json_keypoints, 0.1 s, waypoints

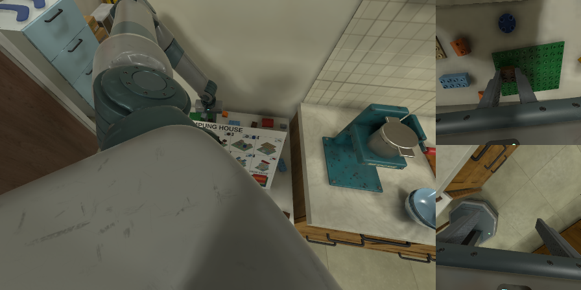R 443 -359 311, 0 0 -100, 0 -100 0, 128. L 347 601 36, 7 11 -99, -83 55 0, 31. Base. Head 60 61. Camera 86 58 833, 24 43 -87, 87 -50 0
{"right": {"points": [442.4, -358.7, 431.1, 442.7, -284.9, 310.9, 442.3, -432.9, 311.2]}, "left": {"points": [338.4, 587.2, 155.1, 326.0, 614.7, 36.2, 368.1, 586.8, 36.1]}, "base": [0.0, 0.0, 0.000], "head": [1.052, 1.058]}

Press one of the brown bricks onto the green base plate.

{"right": {"points": [443.1, -359.4, 430.8, 442.3, -285.2, 310.9, 443.2, -433.2, 310.8]}, "left": {"points": [338.9, 587.2, 155.0, 339.1, 606.4, 36.1, 356.0, 595.2, 36.1]}, "base": [0.7, 0.0, 0.000], "head": [1.047, 1.056]}
